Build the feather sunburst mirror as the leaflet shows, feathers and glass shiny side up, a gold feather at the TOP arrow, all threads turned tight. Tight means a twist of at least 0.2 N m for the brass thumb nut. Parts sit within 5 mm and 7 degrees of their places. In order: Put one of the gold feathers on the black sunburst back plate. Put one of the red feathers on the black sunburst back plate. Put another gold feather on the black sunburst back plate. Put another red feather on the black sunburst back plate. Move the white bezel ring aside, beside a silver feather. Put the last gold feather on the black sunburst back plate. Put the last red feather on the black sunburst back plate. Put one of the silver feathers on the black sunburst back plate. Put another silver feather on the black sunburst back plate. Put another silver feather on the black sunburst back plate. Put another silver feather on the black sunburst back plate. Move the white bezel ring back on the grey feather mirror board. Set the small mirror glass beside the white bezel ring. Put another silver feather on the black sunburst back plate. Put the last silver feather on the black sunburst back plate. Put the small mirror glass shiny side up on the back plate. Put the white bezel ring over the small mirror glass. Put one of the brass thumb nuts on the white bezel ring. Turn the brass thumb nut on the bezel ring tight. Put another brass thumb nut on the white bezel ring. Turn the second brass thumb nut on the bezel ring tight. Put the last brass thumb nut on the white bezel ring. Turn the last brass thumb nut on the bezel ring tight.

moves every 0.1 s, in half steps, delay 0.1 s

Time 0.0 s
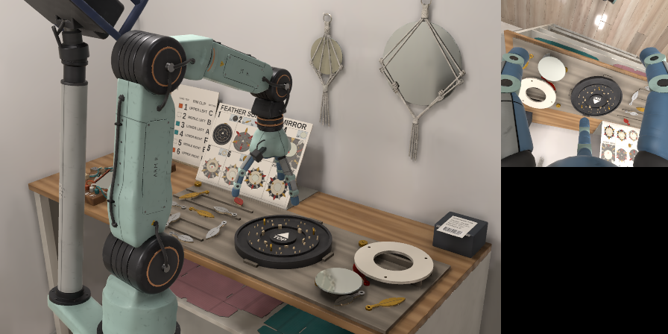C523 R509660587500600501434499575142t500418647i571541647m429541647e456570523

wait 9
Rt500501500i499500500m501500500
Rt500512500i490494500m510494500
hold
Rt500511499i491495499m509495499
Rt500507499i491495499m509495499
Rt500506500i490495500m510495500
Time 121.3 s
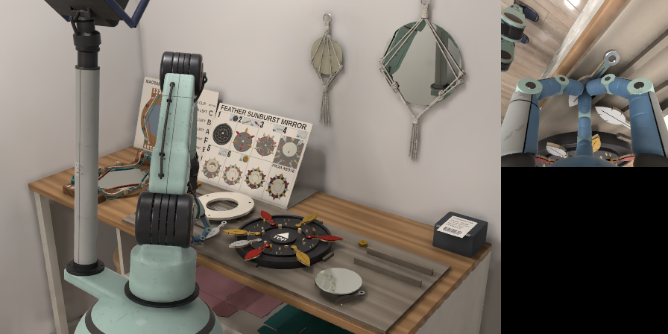C523 R453740667506600505548492588006t500489632i510506633m490506632e458600624

R527502480498486500500t500497503
R527502480498488498500
R524502482500490498500
R514502488t500497502
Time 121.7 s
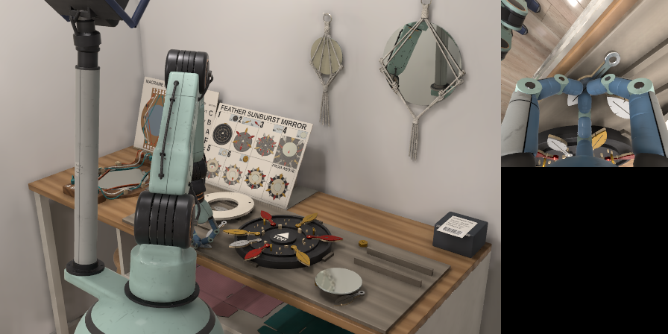C523 R458740663506600506539493592007t500489633i510506633m490506632e461599622

hold
R500502500500498500500
Rt500497502
hold
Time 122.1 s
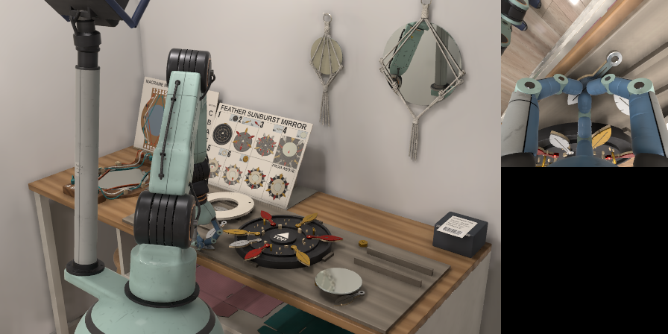C523 R459740662506600506537492592007t500488633i510506633m490506632e462599622

R500498500t500491502i505503500m494503501
R500490500t500477501i515509500m484509501
R498480498t500472500i517509500m483510500
R498472498t500483499
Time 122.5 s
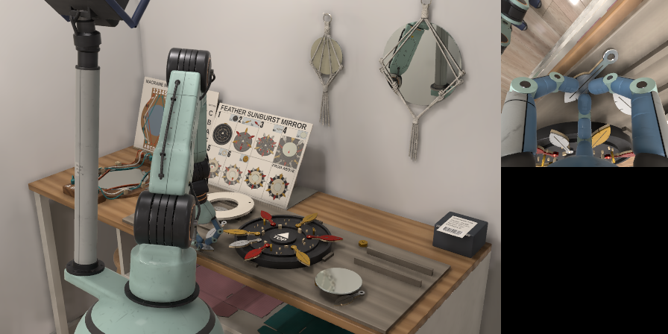C523 R459739662506600506537492593029t500474635i518511633m482510633e461597620

R498472498t500498499
R500472498t500505500
R500470498t500505499
R498470498t500503499
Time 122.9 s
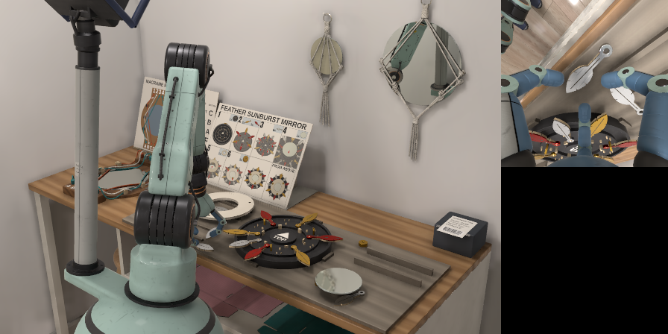C523 R459732662506600506537492592049t500466634i528515633m473516633e461593616

R498472498
R498472498
R498472498
R500472498
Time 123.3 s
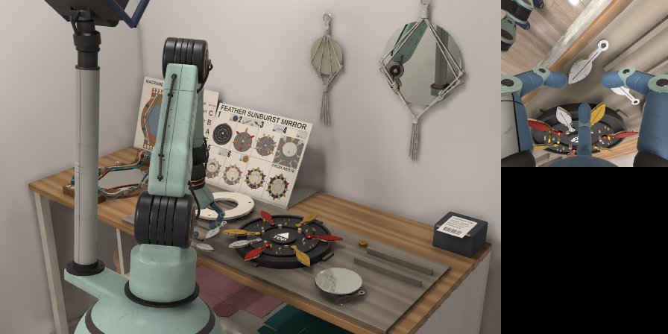C523 R458726661506600506537492592048t500468633i528516633m473516633e461589611

R498472498
R498470500
R498472500
R498472498
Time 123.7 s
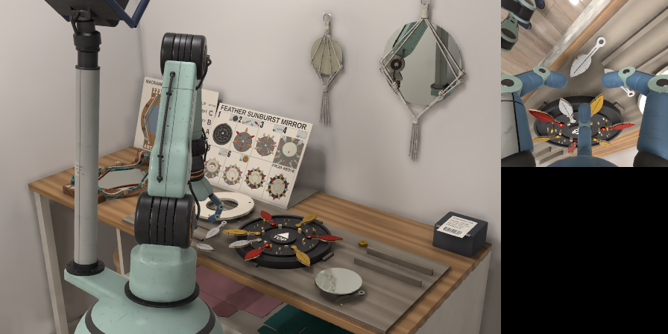C523 R458719661506600506537492592048t500468633i528516633m473516633e461586606

R500472498498500500500
R503472504496498503500
R507478507495494505500
R512512510491492505500
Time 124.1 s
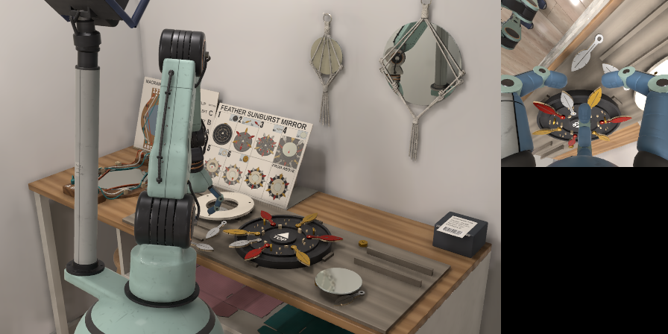C523 R458713661504600504536494593048t500468633i528516633m473516633e461584603

R512550512491490507500
R508578511
R503586504498498502500
R500574500
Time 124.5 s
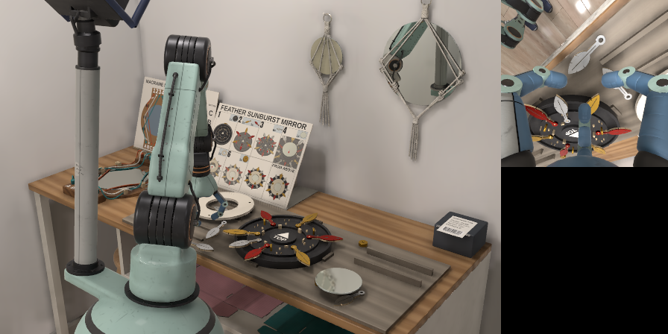C523 R460725663500600499531501595048t500468633i528516633m473516633e463593615

R500550498
R500524498
hold
R500500500
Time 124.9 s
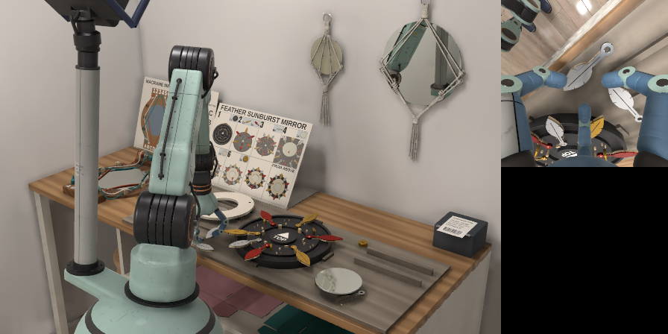C523 R460734663500600499531501595048t500468633i528516633m473516633e463596619

hold
R500502500
R499508496
R497516494502502500500
R497522494
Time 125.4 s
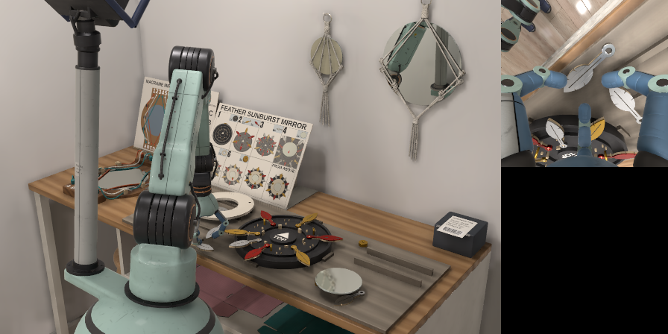C523 R460736663500600500532500595048t500468633i528516633m473516633e463597620

R497526496500502500500
R500522498
R500518498
hold
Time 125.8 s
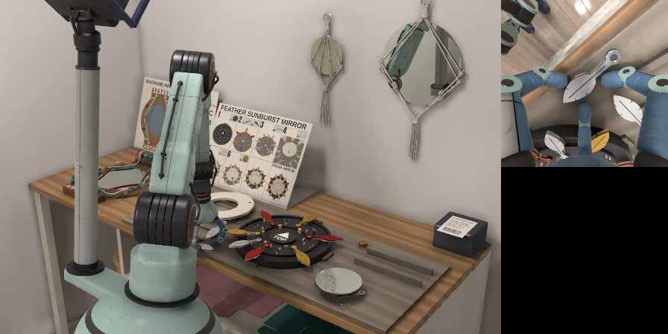C523 R460741662500600500532500595048t500468633i528516633m473516633e464600623

hold
hold
Rt500504500i496498500m504497500
hold
Ri495498500m504497500
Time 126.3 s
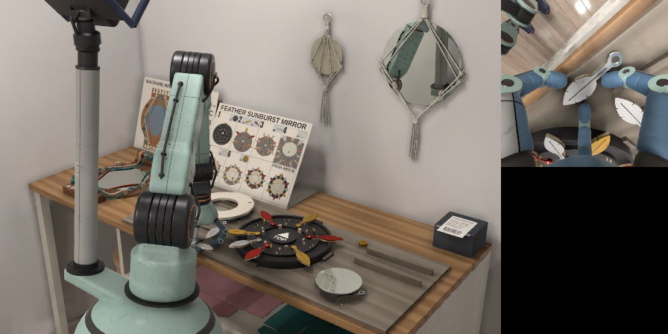C523 R460741662500600500532500595044t500470633i526515633m474515633e464600623

Ri495497500m504498500
Rt500506500i495497500m504498500
Ri495497500m504498500
Ri495497500m504498500
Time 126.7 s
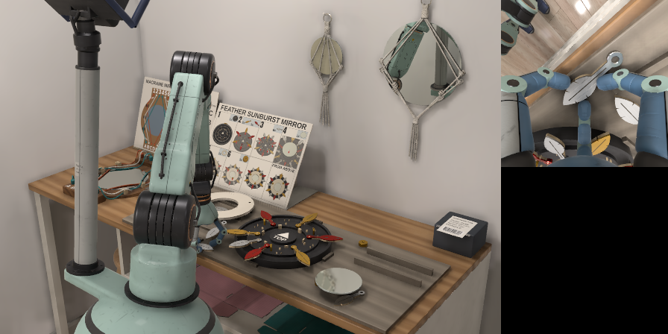C523 R460741662500600500532500595033t500474633i521512633m479512633e464600623

Rt500499499i499499499m501500499
R500502500t500501498i496497497m504498498
Rt500504497i493496495m507496496
Rt500506497i492495494m508495495
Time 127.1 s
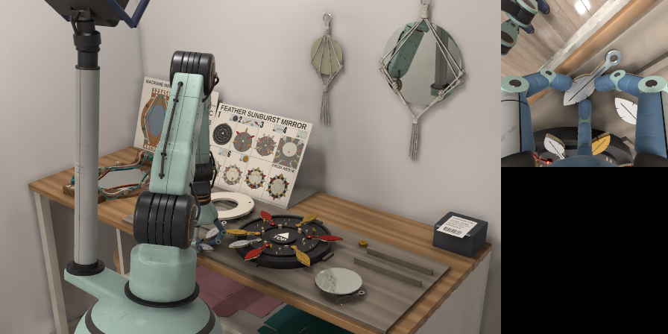C523 R460741662500600500532500595031t500475632i519511633m480512632e464600623

Ri493495495
Ri494495496m506494496
Rm504493497
Ri495494497
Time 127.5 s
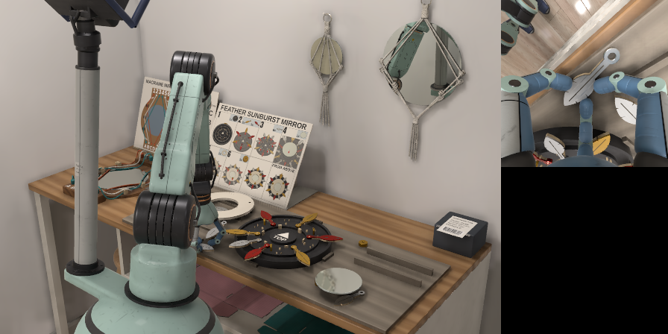C523 R460741662500600500532500595029t500474632i517512632m483513632e464600623

hold
hold
R500500500
Ri497494497m503493497
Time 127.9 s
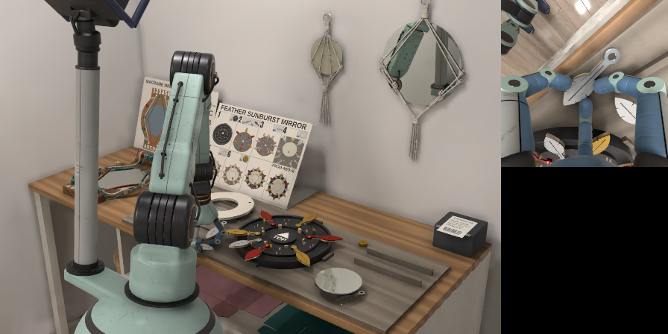C523 R460741662500600500532500595029t500474633i517511632m482512632e464600623

R500500500
R500494500
R500476500
R502454500
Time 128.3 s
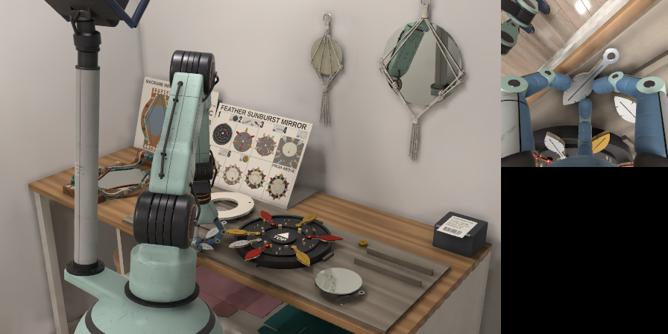C523 R460739662500600500532500595029t500474633i517511632m482512632e463599622

R507428495
R517412491500504500500
R538428482500522500500t500507496i498494498m502493497
R557460472498540500500
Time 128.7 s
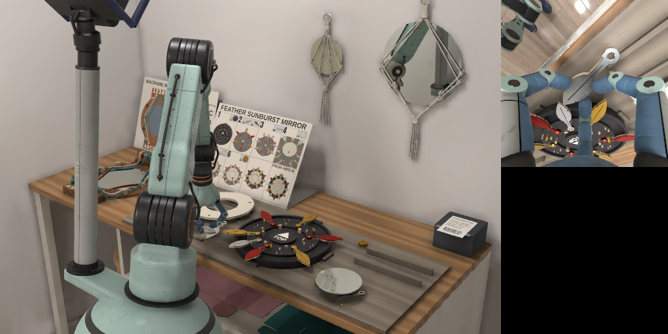C523 R464723660500600501539499592029t500473633i517510632m482511632e465588609

R577484463496554501500
R593496456496560501500
R600500451498564498500
R600500449498564498500
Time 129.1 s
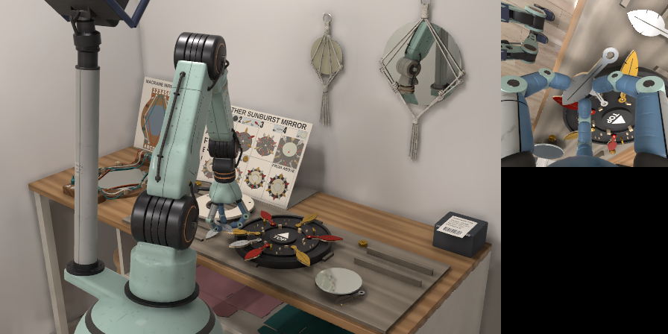C523 R483720650499600499575501566029t500473633i517510632m482511631e473586603

R598500451498562498500
R596500452495562497500
R591502457495564497500t500508495i499495498m501494498
R579508462497560496500
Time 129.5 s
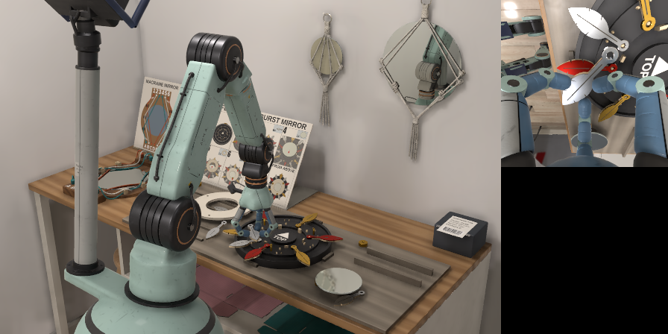C523 R504721640499600497597502523029t500473633i517509632m482511631e481586599

R564526468497544496500
R549542475498524498500
R530548484500510498500
R511542492
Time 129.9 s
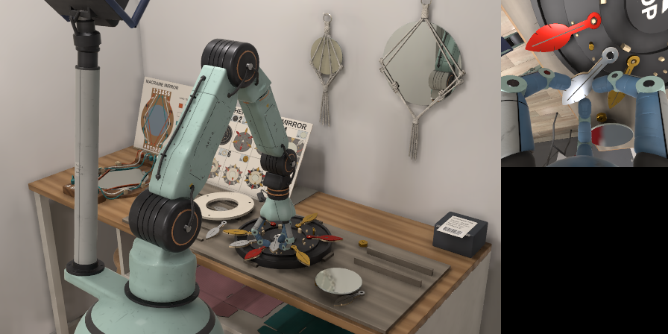C523 R516728634499600497600501501029t500473633i517509632m482511631e489591601

R500524498
R498508500
hold
hold
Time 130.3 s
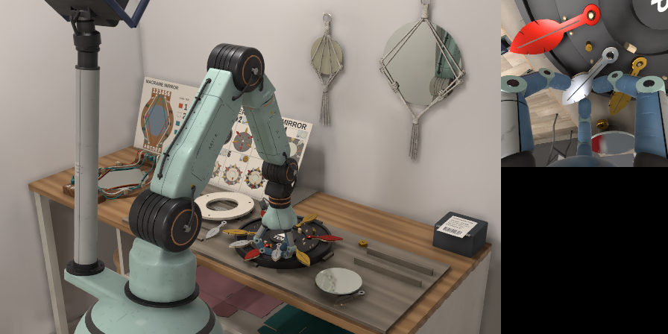C523 R516732634499600497600501501029t500473633i517509632m482511631e490593603

R502506500
R504512501502500500500
R505512503
R502508502
R500506502
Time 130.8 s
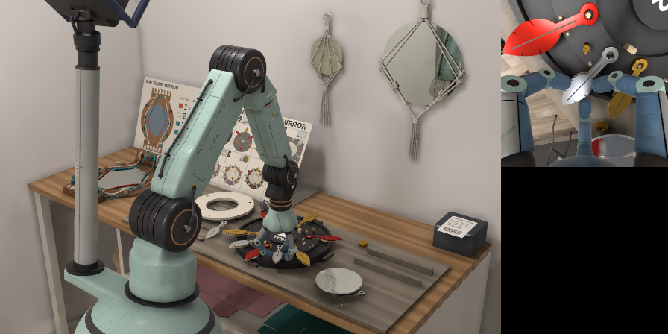C523 R516734635500600498600500501029t500473633i517509632m482511631e492594604

R500506502
R500504502
hold
hold
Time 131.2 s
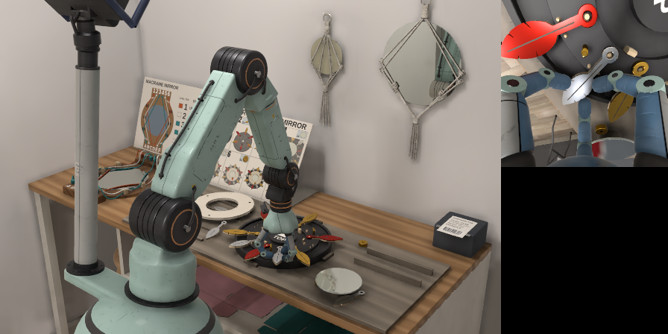C523 R516735635500600497600500501029t500473633i517509632m482511631e492595604

Rt500507496i499497499m501496499
Rt500502499i500499500m500498500
Rt500499500i501501500m499501500
Rt500496500i503502500m497502500
Rt500494500i505503500m495503500
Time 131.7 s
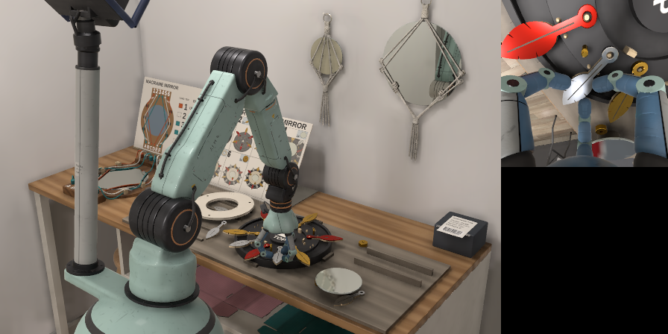C523 R516735635500600498600500501030t500473633i518510632m482511632e492595604

Rt500497500i506504500m494503500
Rt500501500m496502501
Ri503502501m497501501
hold
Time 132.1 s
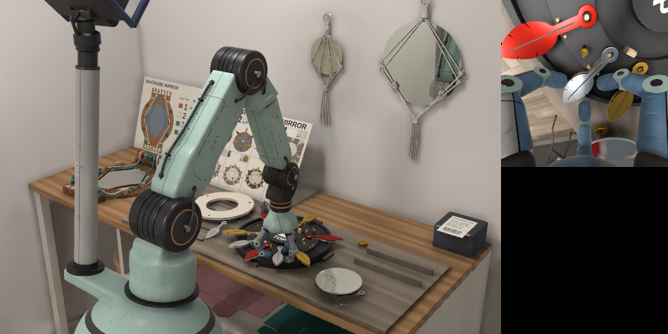C523 R516735635500600498600500501041t500469633i524513632m476514632e492595604

Ri501501501
Ri501501500
R500496500
R500478500
R495456505
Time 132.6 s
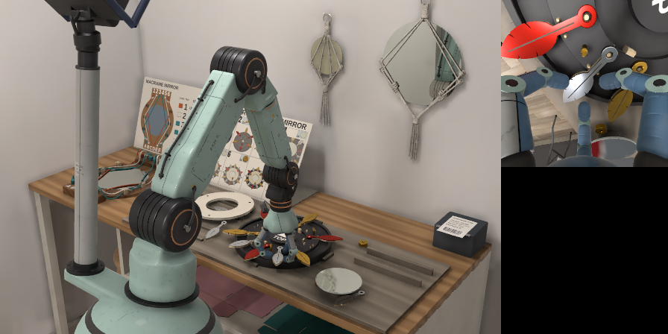C523 R516733635500600498600500501042t500471633i525514633m475514633e491593603

R479440519502504498500
R459436536502510498500
R435458556506518497500
R417484571509526495500
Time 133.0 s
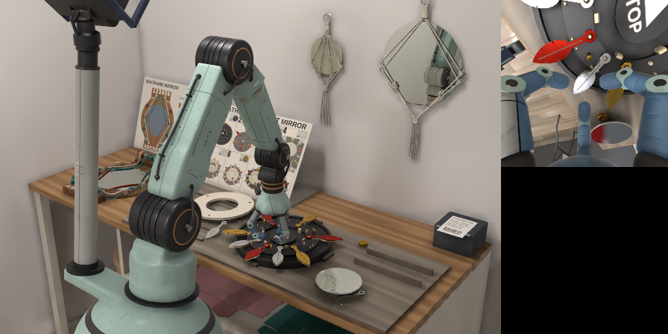C523 R508721643502600500600498493042t500471633i525515633m475514633e482586599

R408496576509528495500
R406500576509526495500
R408502576510526497500
R408500576512526496500
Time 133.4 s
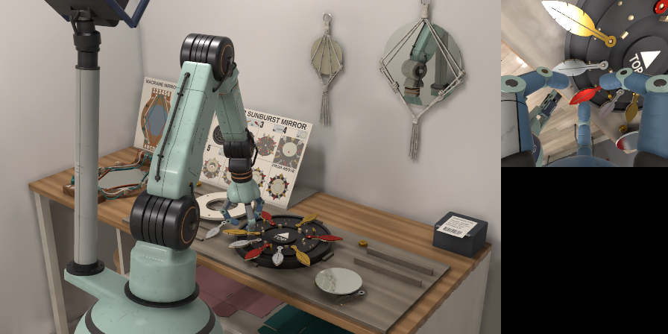C523 R487720660507600506596495473042t500471633i525515633m475514633e472587606

R410502576512528496500
R414508575514528498500
R429530567512520498500
R453552551506512499500
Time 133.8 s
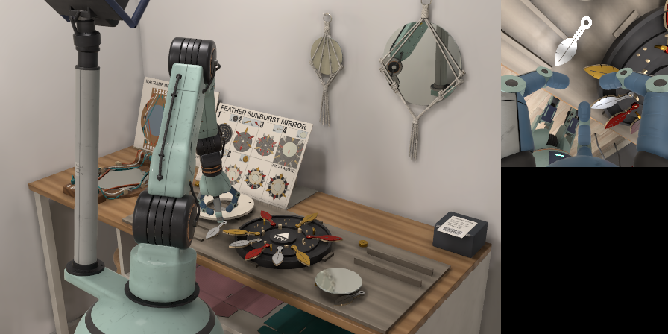C523 R469723676512599512589495455042t500471633i525515633m475514633e464592615

R478556531504506501500
R496546513502502502500
R502524502
hold
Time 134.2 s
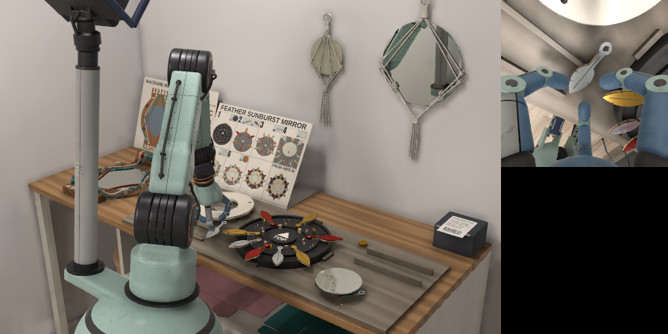C523 R466732680511599513588496452042t500471633i525515633m475514633e462599622

hold
R502508498502500502500
R504518497503500504500
R504524499
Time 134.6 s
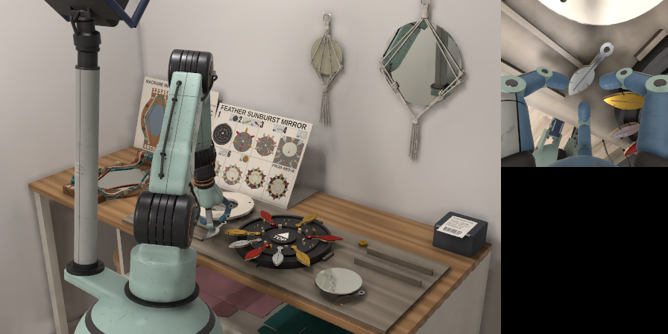C523 R466734680510599514588498452042t500471633i525515633m475514633e463600623

R502526502500500502500
R500524502
R500518502
R500508502
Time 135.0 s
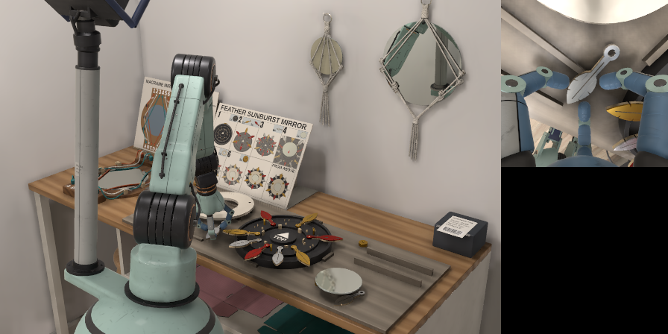C523 R467739680509599514588498452042t500471633i525515633m475514633e464603626

hold
hold
Rt500506500i496498500m504498500
hold
Ri496498500m505498500
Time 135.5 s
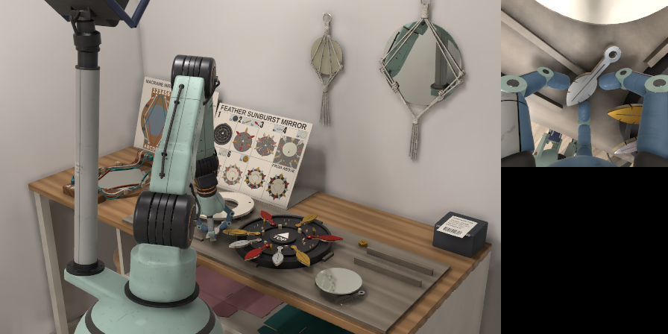C523 R467740680509599514588498452036t500475633i523513633m477513633e464603626

Rt500503500i496497500m505497500
Rt500498500i496497500m500499500
Rt500498499i499499499m501499499
Rt500501498i497498497m504497497
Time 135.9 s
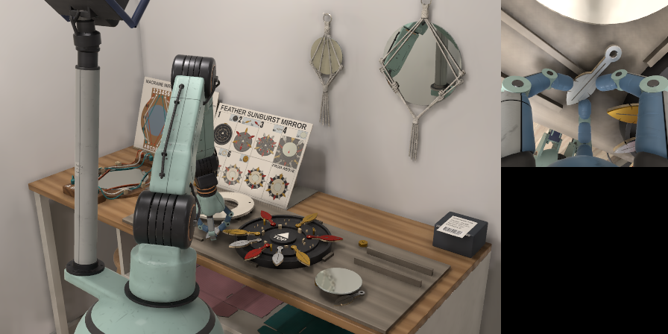C523 R467740680509599514588499452032t500475633i520511633m479512633e464603626

Rt500505497i495497496m507496496
Rt500504499i496498498m505497498
Rt500504499i496497498m505496497
hold
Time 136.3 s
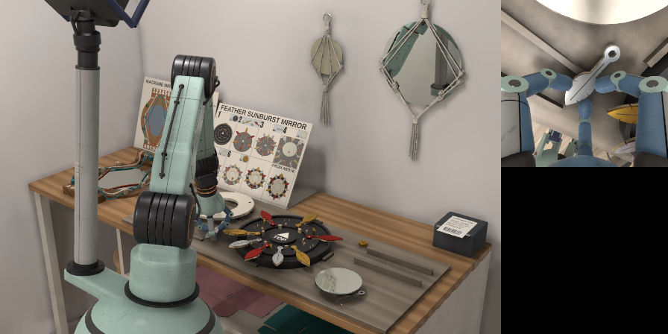C523 R467739680509599514588499452030t500475632i518512631m481512632e464603626

Rt500505498
Ri496496498
Rt500506497m505495496
R500500500i495495497
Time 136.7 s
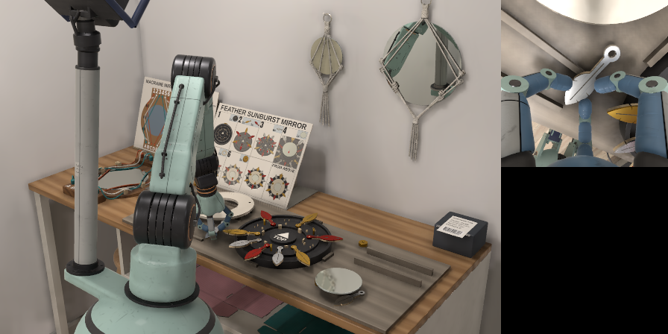C523 R467739680509599514588499452030t500475632i518512632m482512632e464603626

Rm506494496
hold
R500486498
R497464494
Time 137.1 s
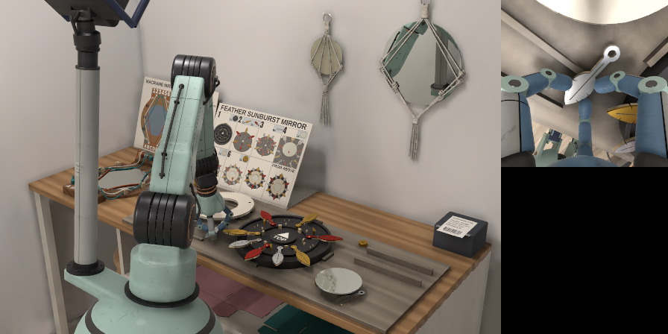C523 R467738680509599514588499452030t500474633i518511632m482512632e464602625

R502438488
R515416478
R534422473498486500500
R557454472492464497500t500507496i496495497m504494497
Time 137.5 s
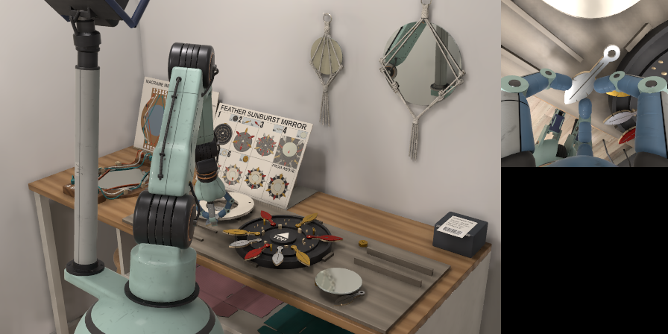C523 R470723676509599515590499456029t500474633i518511632m482511632e465592614

R580482468487446496500
R602496463487440496500
R613500457487438496500
R617500457487436496500
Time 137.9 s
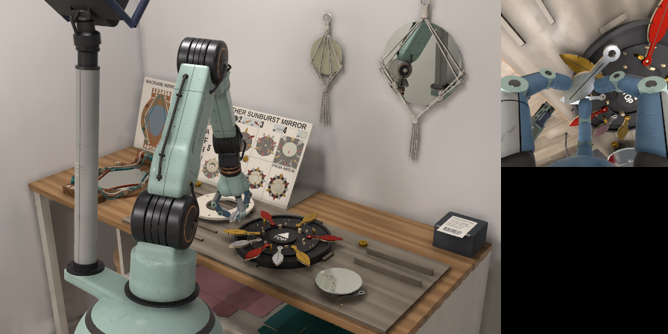C523 R491720668507599509600494498030t500474633i518511632m482511632e474590609

R617500457487436496500
R617502459488436498500i497494497
R617502457488436500500
R617500457490436499500
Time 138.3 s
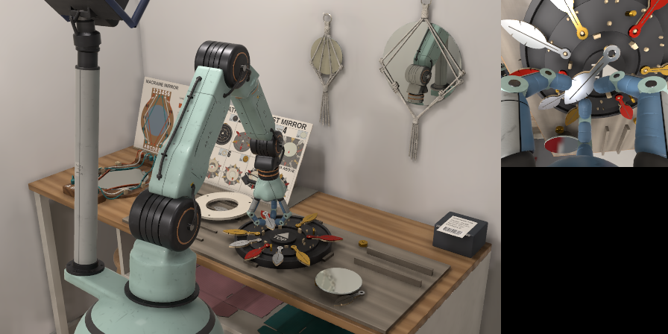C523 R517721658504600504589495545030t500474633i518511632m482511632e486592606

R613500459490434499500
R602502463490434499500
R586514469490446499500t500508495i497495498m503494498
R571532476494464501500
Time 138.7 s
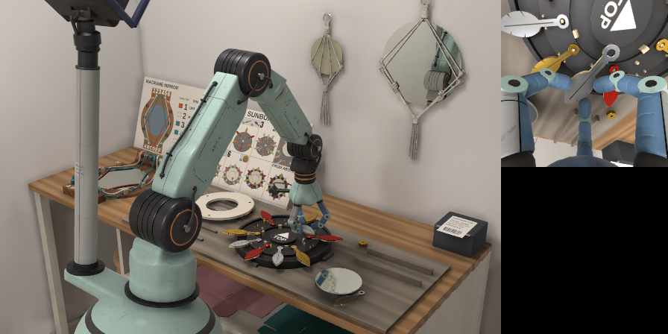C523 R539722650503600499559499581030t500474633i518511632m482511632e496598605

R548546483498480500500
R523548491
R506536497
hold
